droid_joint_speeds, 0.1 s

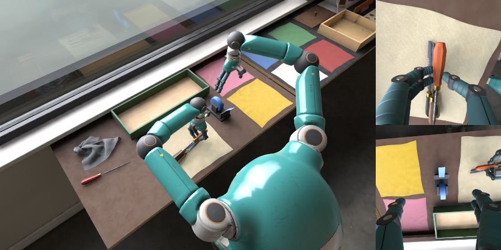R joints 132 77 -85 89 -70 99 131, 543 -274 250, 0 0 -100, 0 100 0, 126, tips 0 -75 146, 12 74 147, -12 74 147. L joints 120 34 -85 89 -84 81 -91, 487 -40 61, -1 -1 -100, -99 -14 2, 14, tips 0 15 144, 12 -16 146, -12 -16 145. Torso joints 370. Base. Camera -69 425 1119, 49 -35 -80, -61 -79 -2

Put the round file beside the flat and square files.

[0.00, 0.00, 0.00, 0.00, 0.00, 0.00, 0.00, 0.00, 0.000, 0.000, 0.000, 0.000, 0.000, 0.000, 0.000, 0.000, 0.000, -0.02, 0.00, -0.01, 0.13, -0.04, -0.03, 0.13, 1.00, 0.000, 0.000, 0.000, 0.000, 0.000, 0.000, 0.000, 0.000, 0.000, 0.000, 0.000, 0.000, 0.00]
